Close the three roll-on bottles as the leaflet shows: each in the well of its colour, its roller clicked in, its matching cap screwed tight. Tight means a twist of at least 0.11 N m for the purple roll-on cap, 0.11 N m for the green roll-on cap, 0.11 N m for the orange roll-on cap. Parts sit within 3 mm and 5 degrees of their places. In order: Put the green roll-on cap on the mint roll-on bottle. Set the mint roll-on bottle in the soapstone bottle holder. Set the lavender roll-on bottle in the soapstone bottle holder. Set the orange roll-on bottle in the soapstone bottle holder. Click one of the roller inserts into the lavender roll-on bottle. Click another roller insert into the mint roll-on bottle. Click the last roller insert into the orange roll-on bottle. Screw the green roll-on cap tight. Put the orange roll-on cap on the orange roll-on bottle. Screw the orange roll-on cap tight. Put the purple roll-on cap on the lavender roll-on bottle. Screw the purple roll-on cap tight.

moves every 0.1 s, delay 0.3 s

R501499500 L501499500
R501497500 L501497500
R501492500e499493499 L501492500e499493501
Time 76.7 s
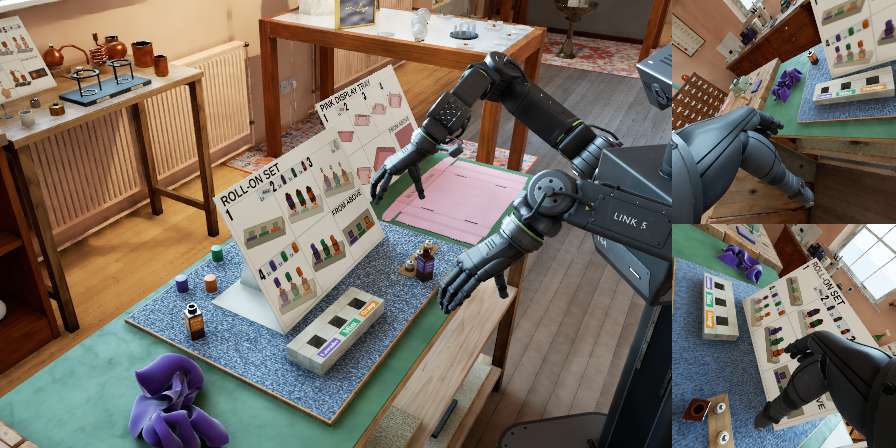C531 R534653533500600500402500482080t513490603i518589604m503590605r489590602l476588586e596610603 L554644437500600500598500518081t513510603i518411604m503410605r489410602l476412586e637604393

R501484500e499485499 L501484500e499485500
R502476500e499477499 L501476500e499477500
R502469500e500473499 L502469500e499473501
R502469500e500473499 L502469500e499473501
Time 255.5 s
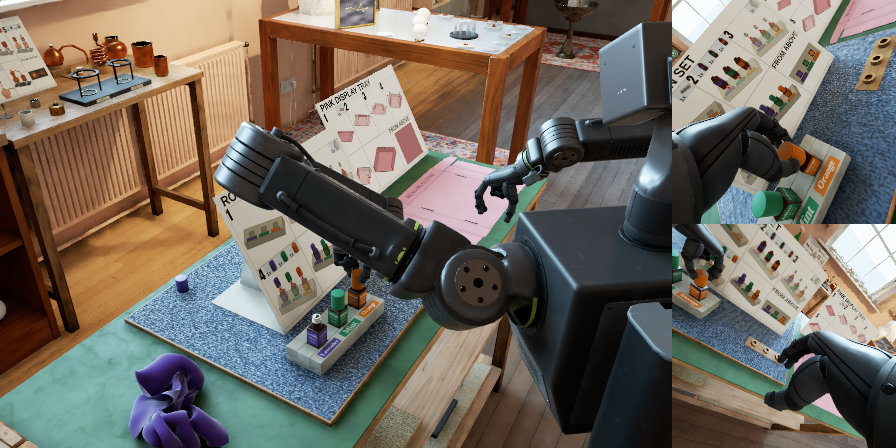C531 R580650511500600500427500568041t512512605i520566606m506567606r492534555l482533550e671598484 L511673490500600500544500410019t514476604i519445605m505446605r492466553l483467548e475586428

L501499499500545500500
L501499499500545500500
L501499499500545499500r500499498l500499498
L501499500500545499500e535476536
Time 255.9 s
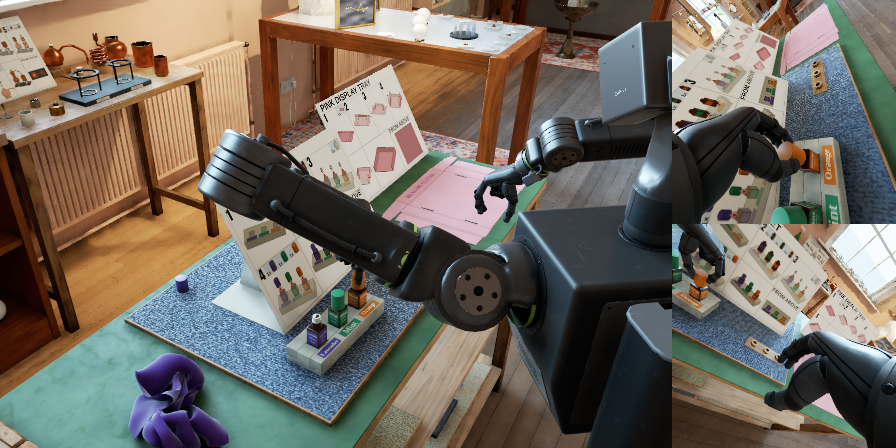C531 R579650511500600500427500568041t512512605i520566606m506567606r492534555l482533550e671598484 L511673490499600500490500401018t514476604i519445605m505446605r492466551l482467546e473583420

L501499499500545499500e523492530
L501499498500546500500e510505523
L501499497499545500500t499485496r500499499l500499499e501513518
L501500498499545500500e495520515
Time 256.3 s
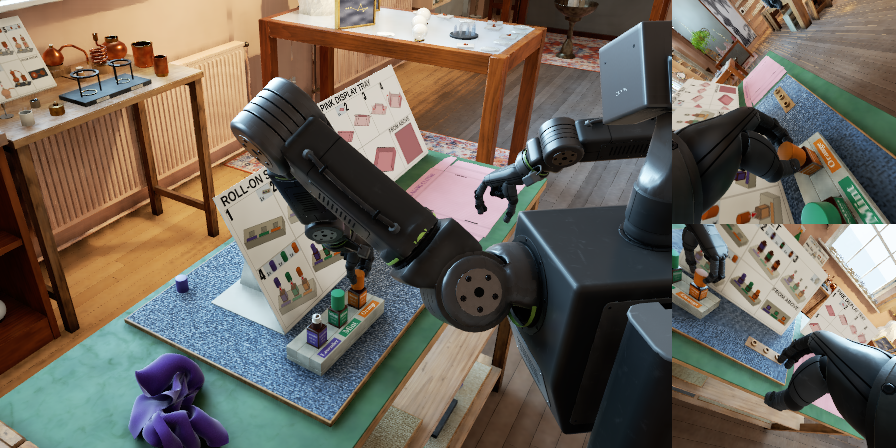C531 R580650511500600500427500568041t512512605i520566606m506567606r492534555l482533550e671598484 L511673490500600501439500421018t514476604i519445605m505446605r492466548l482466544e484570430

L501500499499545500500t499487496i500507498m500506497e492526514
L501500499500539500500t500494498i500503499m500503499e492524511
L500499499500530500500t501500500i500499500m500499500r500501501l500501501e494520509
L501499499500514500500t500501500
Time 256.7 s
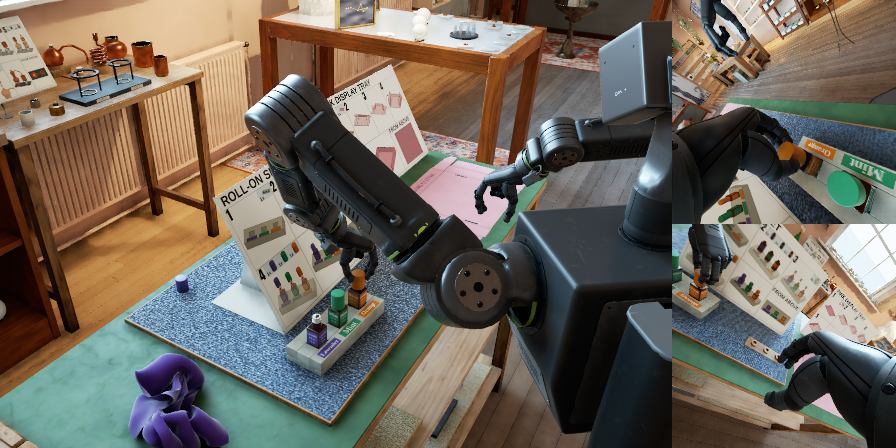C531 R579650511500600500427500568041t512512605i520566606m506567606r492534555l482533550e671598484 L512673490500600501406500465018t514476604i519445605m505446605r492465547l482465543e486573436

L501499498500498500500t500501500i499498500m500498500
L501499498500478500500t499502500i500498500m500498500
L501499499500459500500t499504500i500496500m500496500
L501499499500446500500t499508500i500493500m500492500r500500502l501501503
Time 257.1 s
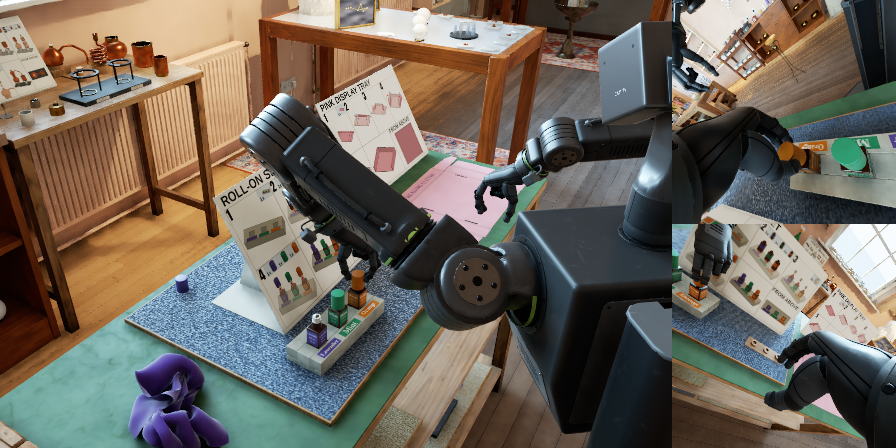C531 R579650511500600500427500568041t512512605i520566606m506567606r492534555l482533550e671598484 L511673490500600500400500504021t514478604i520444605m505445605r492465548l482466543e484580439

L501499499500441500500t499506500r500500505
L501499498500440500500i500496500
L501499499501440500500r500501503l500500504
L501499499500439501500r500501502
